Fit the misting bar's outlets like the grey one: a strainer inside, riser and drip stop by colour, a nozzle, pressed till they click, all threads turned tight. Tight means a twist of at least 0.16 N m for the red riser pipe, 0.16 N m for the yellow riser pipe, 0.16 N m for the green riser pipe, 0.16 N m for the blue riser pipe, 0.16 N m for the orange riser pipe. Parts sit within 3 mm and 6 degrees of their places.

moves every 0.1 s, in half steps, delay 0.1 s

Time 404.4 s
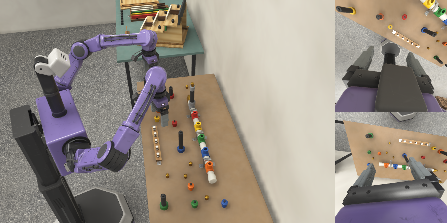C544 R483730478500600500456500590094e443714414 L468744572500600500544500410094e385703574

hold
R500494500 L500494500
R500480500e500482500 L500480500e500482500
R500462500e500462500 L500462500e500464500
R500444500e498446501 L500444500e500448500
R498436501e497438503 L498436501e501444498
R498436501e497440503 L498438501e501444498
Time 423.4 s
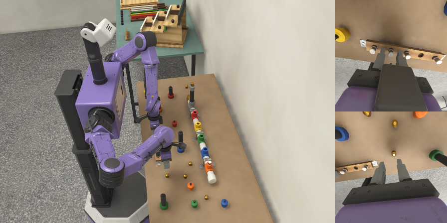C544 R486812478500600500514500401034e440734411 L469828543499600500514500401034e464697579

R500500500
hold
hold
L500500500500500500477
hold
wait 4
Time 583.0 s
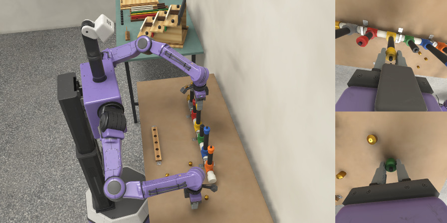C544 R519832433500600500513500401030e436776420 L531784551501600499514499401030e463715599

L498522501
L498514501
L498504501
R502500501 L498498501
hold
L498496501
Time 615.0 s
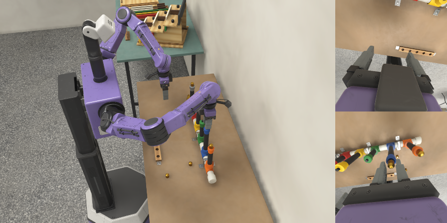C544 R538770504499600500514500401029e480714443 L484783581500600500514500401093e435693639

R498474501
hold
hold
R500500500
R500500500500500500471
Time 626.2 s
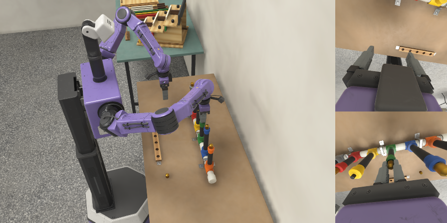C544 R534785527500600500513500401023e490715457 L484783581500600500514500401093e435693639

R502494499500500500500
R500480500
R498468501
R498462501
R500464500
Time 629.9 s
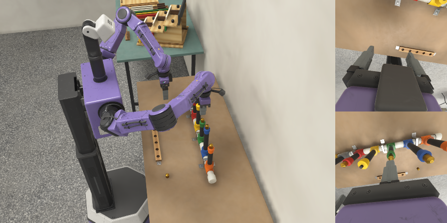C544 R534772527500600500514500401000e488710458 L484783581500600500514500401093e435693639

R500442500
R500456500
R500472500
hold
hold
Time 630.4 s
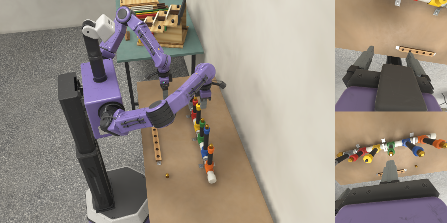C544 R534762527500600500514500401000e485706459 L484783581500600500514500401093e435693639

R500500500
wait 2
B500500495
B500500482
R499500498 B500500463
L501500496 B500500446
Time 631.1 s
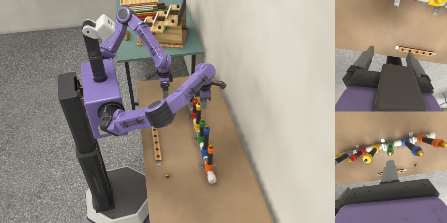C544 R534762525500600500512500401000e484706457 L485784580500600500512500401093e436693638

R500500492 B500500437
B500500436
B500500442
B500500455
B500500473
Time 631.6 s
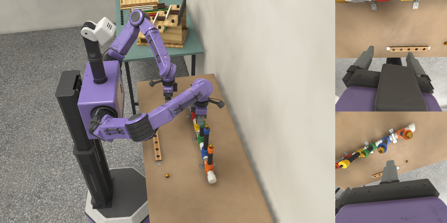C544 R528762496500600500491500400000e465706441 L491784560500600500491500400093e456693627

R500500506
R502500506 L501500504
hold
hold
hold
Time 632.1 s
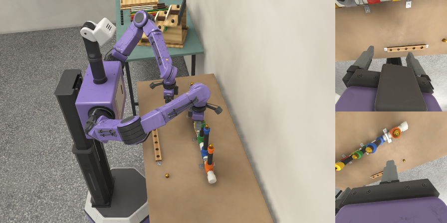C544 R525762490500600500486500401000e460706438 L492784556500600500486500401093e460693624

hold
R488512495500496500540 L500498516500498500500
R475526490500490500500 L499496537500496500500
R454546483500482500500 L500494564500494500500
R438560477500474500500 L500490585500490500500e461508572
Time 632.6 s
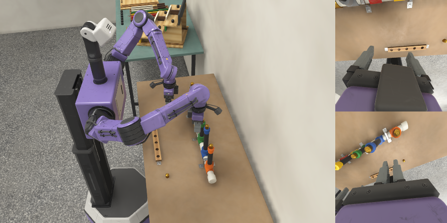C544 R524764490500600500488500401031e459706436 L492783558500600500487500401093e459693626

R424574470500464500500 L499488606500486500500e449516588
R415584467500458500500 L499486622500484500500e435524600
R412590465500454500500 L500488632500482500500e427530600
R410590466500454500500 L501486636502480501500e421538599
R412590465500452500500 L499486637502480501500e423558599
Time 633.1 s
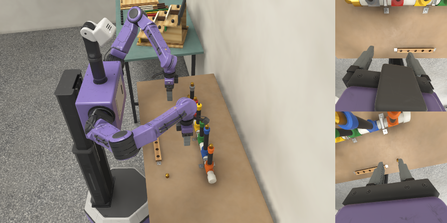C544 R510779484500600500512500401040e451713424 L492781578500600499496499400093e448696644

R415592467501452502500 L498486635502480501500e426588604
R419600468501452502500 L500488632502482501500e432616605
R426608472501456502500 L501492628502484501500e440634594
R441618478500462500500 L501508607502488501500e456624569
R454620483500472500500 L500522581502490499500e469606545
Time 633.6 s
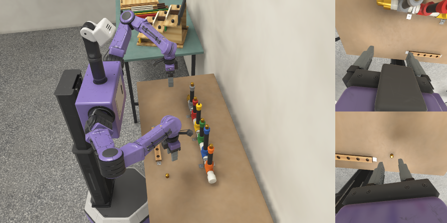C544 R493798477500600500544500410040e441725414 L492778605500600499509499400093e433714665

R470614489500482500500 L500532548e484572525
R483598492 L500530525e493544512
R493574496 L501520510e499520504
R498550499 L501512504e501508502
R498526501 Le504502499
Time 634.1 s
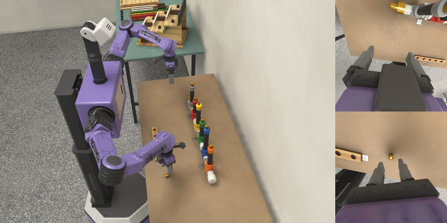C544 R487820475500600500555500417040e441732412 L492783615500600499513499401093e429729671

R500512500
R500504500
hold
hold
hold
R501512502
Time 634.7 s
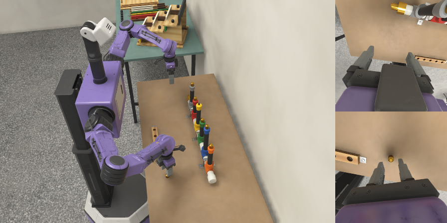C544 R487823475500600500555500417040e443732413 L492784616500600500513500401093e429730671

R501528502
R501544502
R500552500
R500548500
R500536500
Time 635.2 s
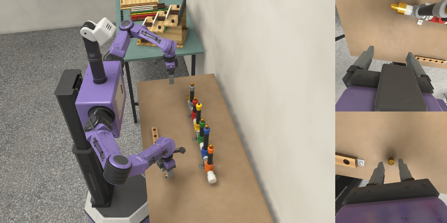C544 R487829475500600500555500417040e446733414 L492784616500600500513500401093e429730671

R500522500
hold
hold
hold
R500500500500500500460
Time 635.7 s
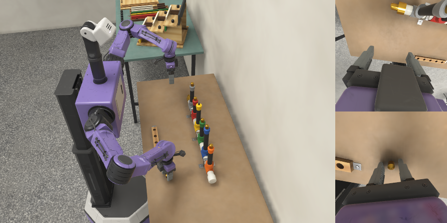C544 R487834475500600500555500417040e448734415 L492784616500600500513500401093e429730671

hold
hold
hold
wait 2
R500480500
R500460500
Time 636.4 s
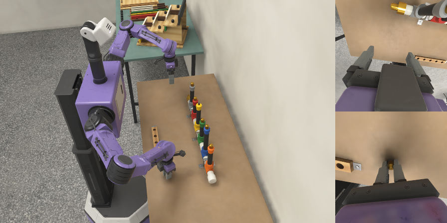C544 R487834475500600500555500417018e448734415 L492784616500600500513500401093e429730671

R500428500
R498404501
R501382504498504501500
R504368509498508501500
R515366527498512501500
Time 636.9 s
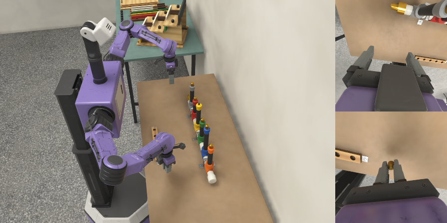C544 R487817475501600500554500416018e441731412 L492784616500600500513500401093e429730671

R526372545501514502500
R541388570501516502500
R553406592501518502500
R561424608500518500500
R566436617500518500500
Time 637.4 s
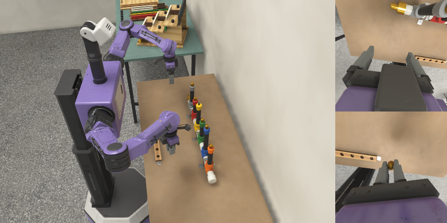C544 R494794486500600499545500411018e446720418 L492783616500600500513500401093e429730671

R569442620502518499500
R569446622502518499500
R569446622502520499500
R569448620501520498500
R569446620501520498500
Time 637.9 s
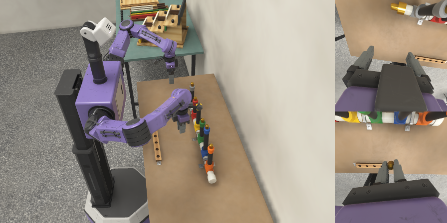C544 R508782510499600499533499406018e464710438 L492783616500600500513500401093e429730671

R569448620501518498500
R571446620502518499500
R571448620502518499500
R570448616502516499500
R566452611501514498500
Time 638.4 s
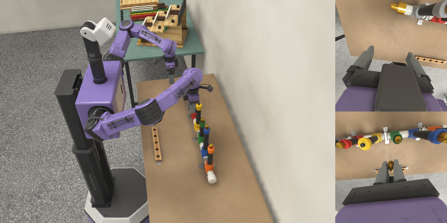C544 R521771534499600500521500402018e474707463 L492784616500600500513500401093e429730671

R555470593501512498500
R542488574501510498500
R528510544
R516522521
R507524504
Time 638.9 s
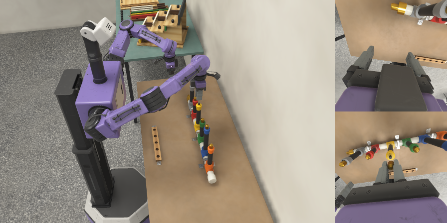C544 R530767550500600500514500401018e477710485 L492784616500600500513500401093e429730671

R502518499
R501510498
hold
R500502500
hold
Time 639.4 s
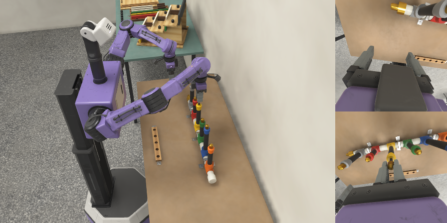C544 R531770551500600500514500401018e478711485 L492784616500600500513500401093e429730671

hold
R500510500
R500520500
R499528498
R499530498
R499528498
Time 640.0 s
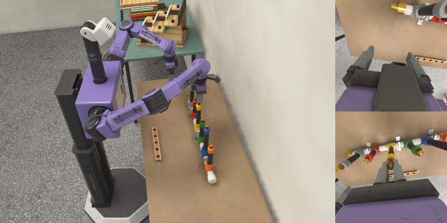C544 R531773551500600500514500401018e479712485 L492784616500600500513500401093e429730671

R500524500
R498520501
R500522500
hold
hold
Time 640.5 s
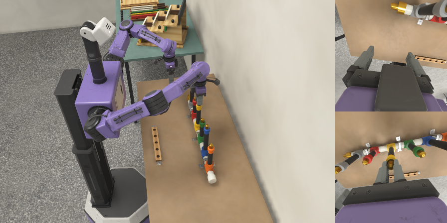C544 R531776551501600501513500401018e480714484 L492783616500600500513500401093e429730671

hold
R502508499
R502502499498500501511
R502500499
hold
R498494501500500500500
R496494499
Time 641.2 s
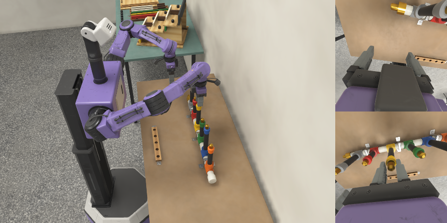C544 R531777551500600500513500401029e480714484 L493784616500600500513500401093e429730671

R498484501
R500474500
R500466500
R498464501
R498474501
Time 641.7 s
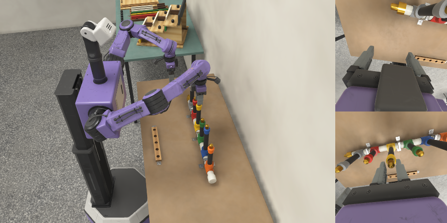C544 R531773551500600500513500401029e479713485 L493784616500600500513500401093e429730671

hold
hold
hold
R500500500500500500471
hold
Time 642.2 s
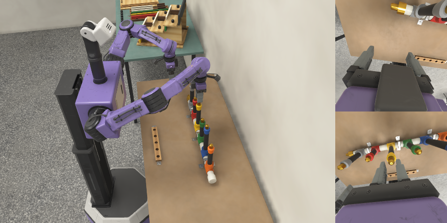C544 R531770551500600500513500401029e478711485 L492784616500600500513500401093e429730671

hold
hold
hold
R499508498
R499516498
R499524498
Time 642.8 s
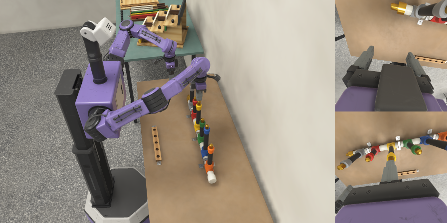C544 R531771551500600500513500401000e478711485 L492784616500600500513500401093e429730671

R500526500
R500530500
R500536500
R502536499
R502530499
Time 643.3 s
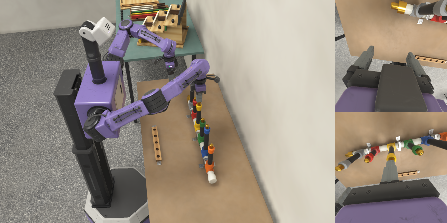C544 R531773551501600500513500401000e479713485 L492783616500600500513500401093e429730671

R500518500
R500508500
R500496500
R500488500
R500486500
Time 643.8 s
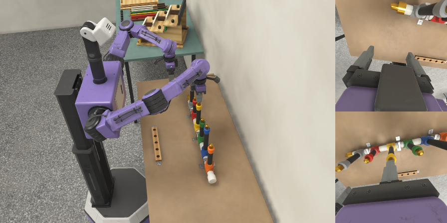C544 R531773551500600500513500401000e479713485 L492784616500600500513500401093e429730671

hold
hold
hold
hold
hold
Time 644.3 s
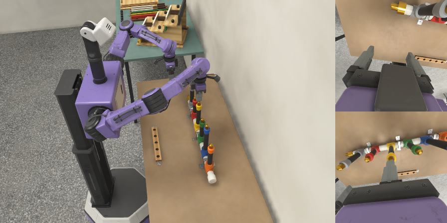C544 R531771551500600500513500401000e479712485 L492783616500600500513500401093e429730671

hold
R488494487500500500540
R475488469500500500540
R459480447500500500540
R444474428500500500540
